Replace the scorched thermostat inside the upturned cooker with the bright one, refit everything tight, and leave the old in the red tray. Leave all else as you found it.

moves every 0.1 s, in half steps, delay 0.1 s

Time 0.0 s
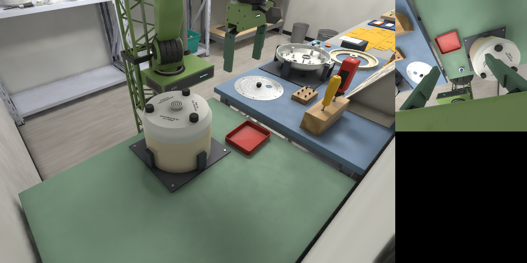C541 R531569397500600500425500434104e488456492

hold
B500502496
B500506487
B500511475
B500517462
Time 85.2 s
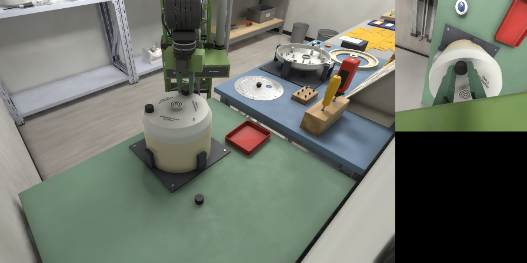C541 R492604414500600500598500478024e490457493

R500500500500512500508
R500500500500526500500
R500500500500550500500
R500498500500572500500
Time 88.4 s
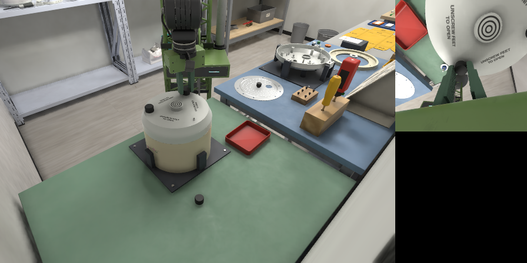C541 R492604414500600500414500448024e490457494

R500500500500418500500
R500500500500418500500
R500500500500418500500
R500500500500418500500
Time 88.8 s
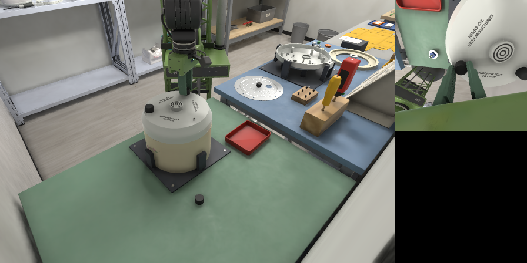C541 R492604414500600500461500408024e490457494

R500500500500418500500
R500500500500418500500
R500498500500420500500
R500498500500420500500
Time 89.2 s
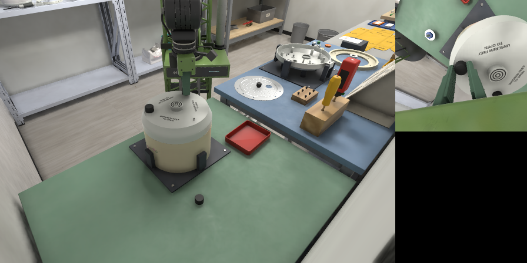C541 R492604414500600500522500402024e490457493

R500496500500418500500
R500494500500418500500
R500494500500418500500
R500492500500418500500
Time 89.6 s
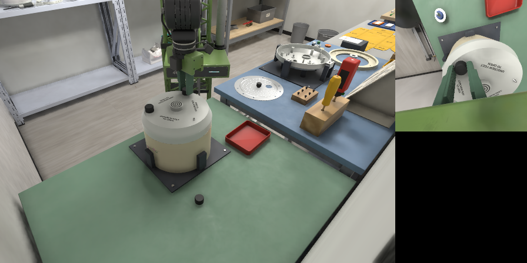C541 R492604414500600500574500433024e490457494

R500494500500418500500
R500500500500440500500
R500500500500472500500
hold
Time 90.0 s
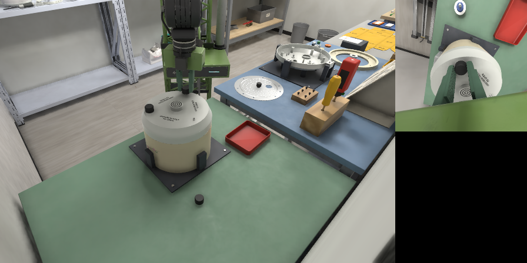C541 R492603414500600500597500477024e490457494

hold
R500498498500502500500
R499482492500510500500
R496466482500522500500
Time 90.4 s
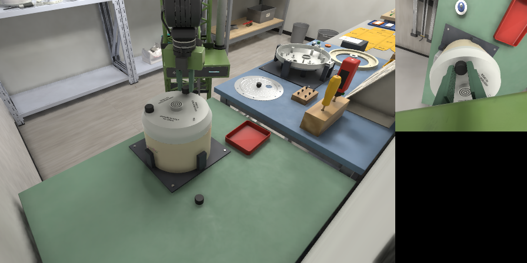C541 R492602414500600500597500477024e490456494

R494470462500542500500
R492486440500562500500
R491498427500574500500
R489498425500582500500
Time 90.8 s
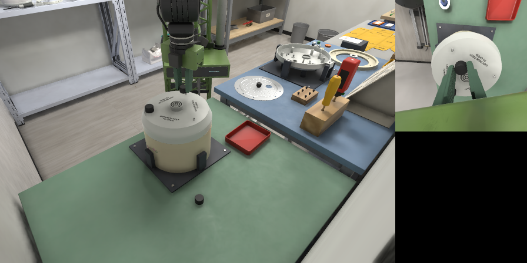C541 R490597404500600500582500443024e489457492

R491500423500584500500
R491502423498584500500
R489502423498584500500
R489500423500584500500
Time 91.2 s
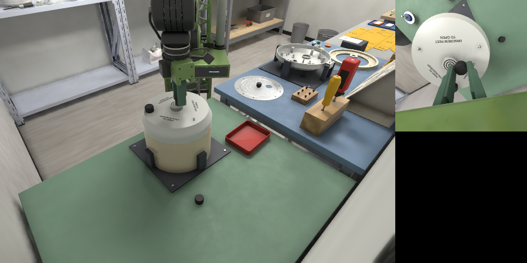C541 R488597387500600500533500405024e488464481

R489500423500582500500
R489500427500580502500
R489500427498580500500
R491502425498580500500
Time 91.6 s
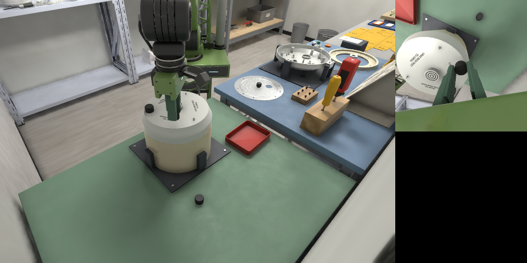C541 R486597370500600501471501404024e487472469

R491502427500580500500
R491502427500580500500
R489510427498580500500
R491518429498580500500
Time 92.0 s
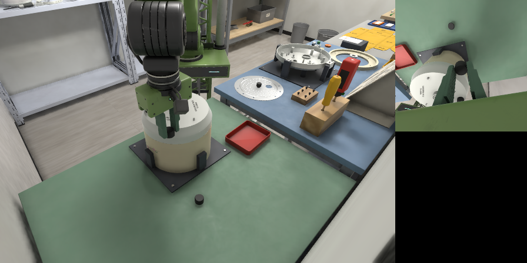C541 R483597354500600500422500438024e486481458

R491540429500578500500
R489566431500576500500
R491590445498558500500
R497606468498534500500
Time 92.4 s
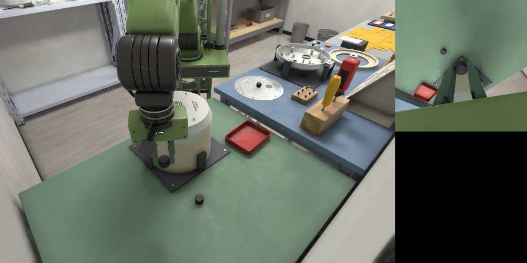C541 R481608339500600501400500491024e484494445

R499614488498516500500
R500618496
R500608500500500500500
R500596500
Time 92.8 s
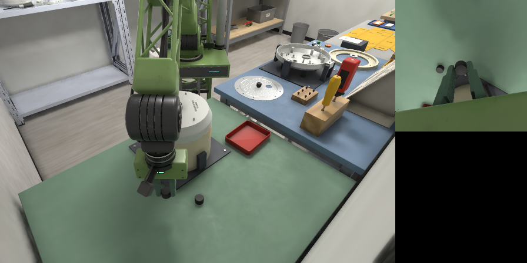C541 R481633336500600500400500501024e484506434

R500576502
R500554500
R500534500
R500518500
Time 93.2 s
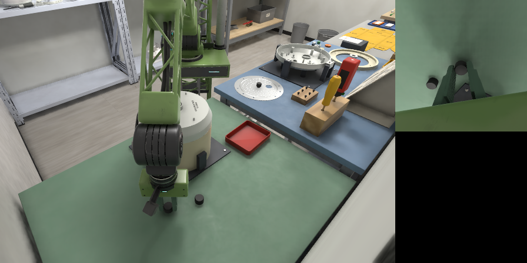C541 R481649336500600500400500501024e484515428

R500506502
hold
R500502500
hold
R500500500500500500511
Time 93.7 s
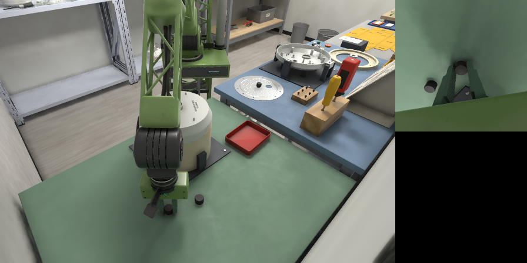C541 R481650336500600500400500501024e484516427

hold
hold
hold
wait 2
R500470500
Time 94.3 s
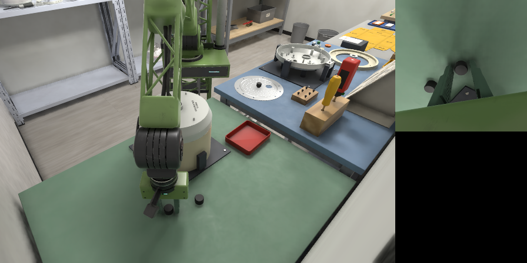C541 R481650336500600500400500501035e484516427

R500438500
R500410500
R500400500
R500388500
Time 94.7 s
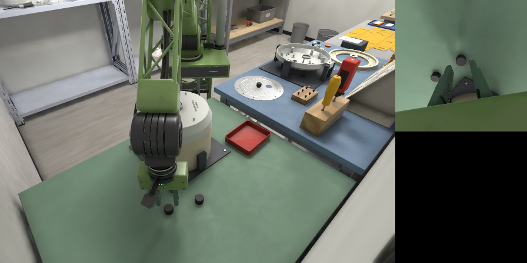C541 R481639336500600500400500501035e484510431

R498384504500504500500
R495390513500522500500
R491396527500544500500
R488418541500564500500
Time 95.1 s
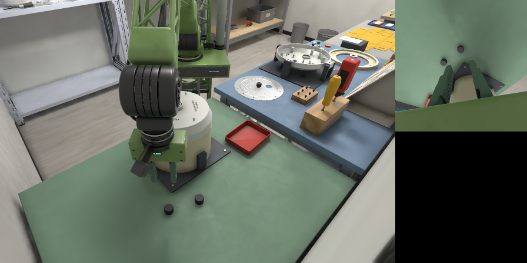C541 R481614337500600500400500508035e484498441

R487444549502576500500
R487466551502582500500
R485478552500582500500
R485486554500582500500
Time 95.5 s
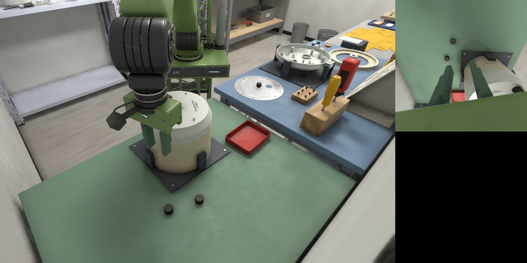C541 R478600347500600500419500559035e483487451

R485492552500582500500
R487498551500584500500
R487500551500584500500
R485500552502582500500
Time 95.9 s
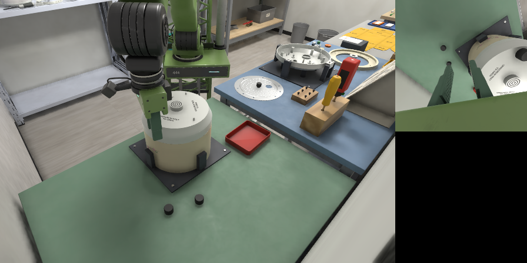C541 R475598359500600499469500595035e481479460

R485500552502582500500
R485500554500582500500
R485498554500582500500
R485498554500584500500
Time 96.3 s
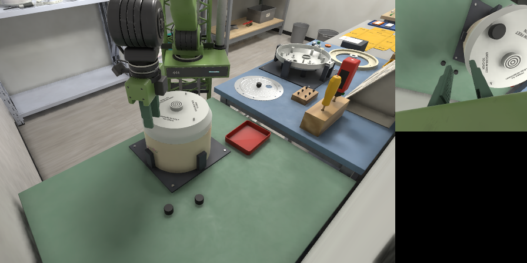C541 R471598370500600500531500595035e480473468

R487500551500584500500
R487500551500582500500
R485502550500580500500
R486506548502574500500
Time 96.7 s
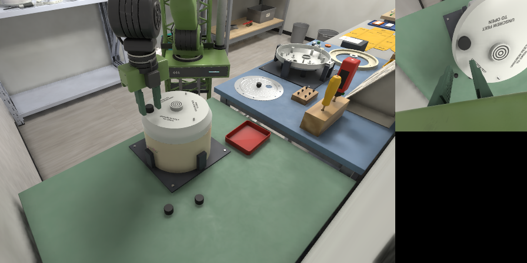C541 R468598382500600499581500558035e478468476

R490514539502562500500
R492526525500542500500
R495532515500522500500
R499526506500508500500
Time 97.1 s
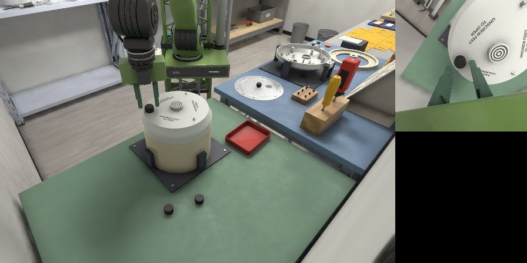C541 R466601390500600500599500516035e477465479

R500514502500502500500
R500504500
hold
hold
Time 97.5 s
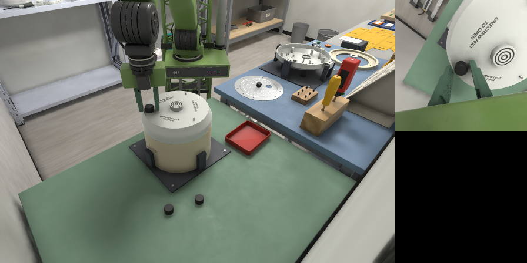C541 R466605391500600500599500512035e476466478

R500500500
hold
hold
R500500500500500500464
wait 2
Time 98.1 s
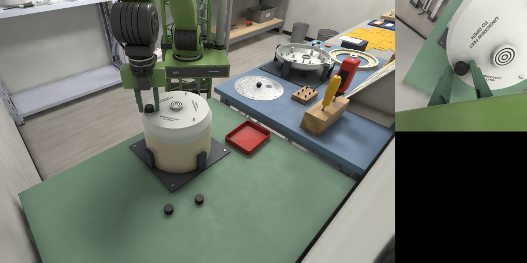C541 R466605391500600500599500512035e476466478

hold
hold
hold
R500500500500494500500
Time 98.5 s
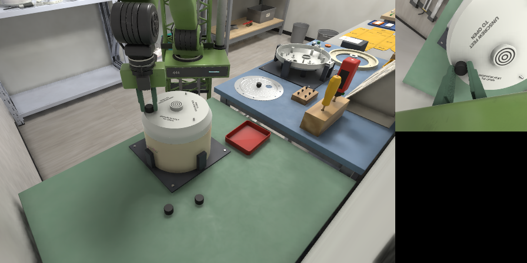C541 R466605391500600500599500512024e476466478

R500500500500466500500
R500500500500436500500
R500500500500420500500
R500500500500418500500
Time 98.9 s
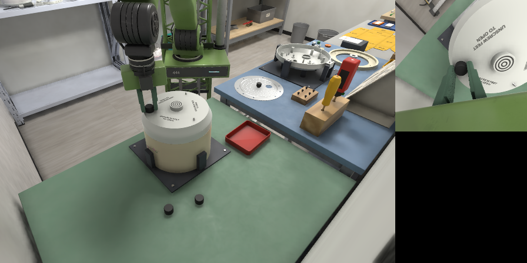C541 R466605391500600500593500536024e476466478

R500500500500418500500
R500500500500418500500
R500500500500420500500
R500500500500420500500
